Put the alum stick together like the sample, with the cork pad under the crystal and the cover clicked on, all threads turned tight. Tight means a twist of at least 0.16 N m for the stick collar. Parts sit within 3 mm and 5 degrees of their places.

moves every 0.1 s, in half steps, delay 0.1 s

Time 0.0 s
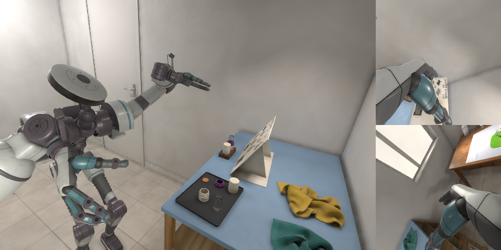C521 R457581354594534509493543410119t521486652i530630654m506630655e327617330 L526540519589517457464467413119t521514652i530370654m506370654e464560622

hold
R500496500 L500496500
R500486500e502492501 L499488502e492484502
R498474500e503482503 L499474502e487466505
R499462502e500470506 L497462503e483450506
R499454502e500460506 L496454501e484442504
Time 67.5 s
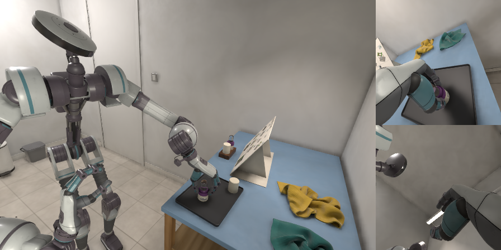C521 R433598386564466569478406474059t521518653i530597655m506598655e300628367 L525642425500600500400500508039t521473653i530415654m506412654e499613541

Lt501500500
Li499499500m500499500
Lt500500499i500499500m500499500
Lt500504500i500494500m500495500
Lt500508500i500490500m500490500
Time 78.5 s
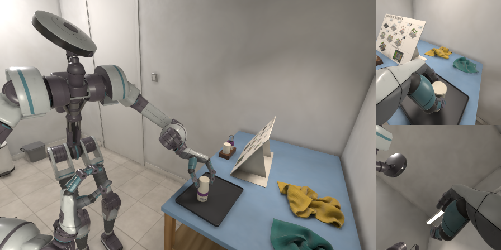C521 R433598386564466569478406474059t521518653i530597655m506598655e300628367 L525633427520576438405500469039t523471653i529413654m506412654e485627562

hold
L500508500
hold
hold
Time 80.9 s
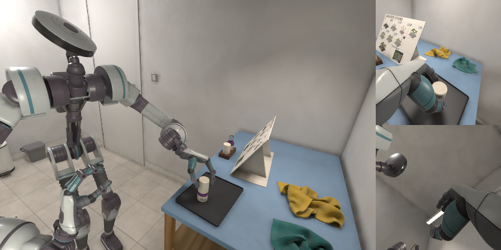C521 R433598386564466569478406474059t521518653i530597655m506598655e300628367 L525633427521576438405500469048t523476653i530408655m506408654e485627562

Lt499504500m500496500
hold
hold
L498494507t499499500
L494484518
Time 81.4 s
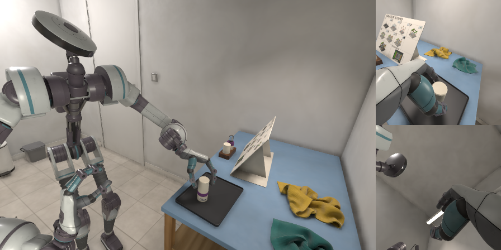C521 R433598386564466569478406474059t521518653i530597655m506598655e300628367 L525633427521576438405500469063t522484653i530401655m506401654e485627562

L488466534
L483448548
L479434563e513460550
L476428570e515450560
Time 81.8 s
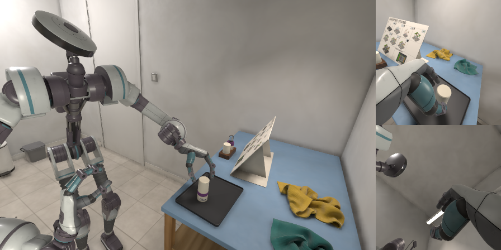C521 R433598386564466569478406474059t521518653i530597655m506598655e300628367 L523627433521576438405500468062t521483653i530401655m506401654e485624567

L476432570
L478440561
L484454545
L489468532
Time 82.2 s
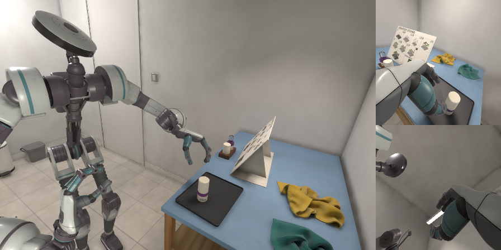C521 R433598386564466569478406474059t521518653i530597655m506598655e300628367 L518614446521576438405501469062t521483653i530401655m506401654e487615578

L494482516
hold
hold
hold
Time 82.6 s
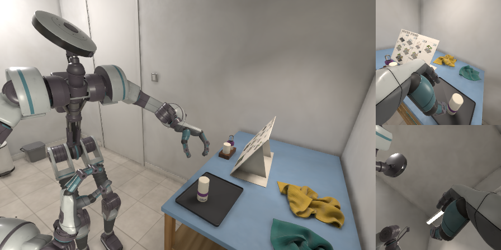C521 R433598386564466569478406474059t521518653i530597655m506598655e300628367 L517609450521576438405500469062t521483653i530401655m506401654e488612582

hold
hold
hold
hold
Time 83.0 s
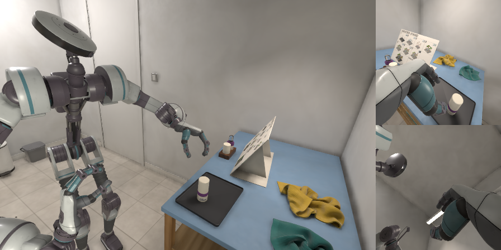C521 R433598386564466569478406474059t521518653i530597655m506598655e300628367 L517609450521576438405500469062t521483653i530401655m506401654e488612581

hold
hold
hold
hold
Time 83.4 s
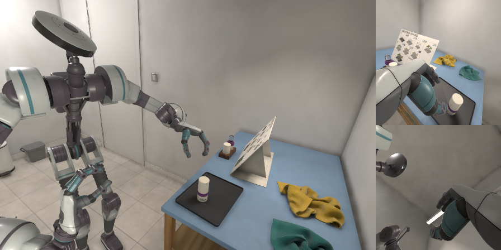C521 R433598386564466569478406474059t521518653i530597655m506598655e300628367 L517609450521576438405500469062t521483653i530401655m506401654e488612581

done
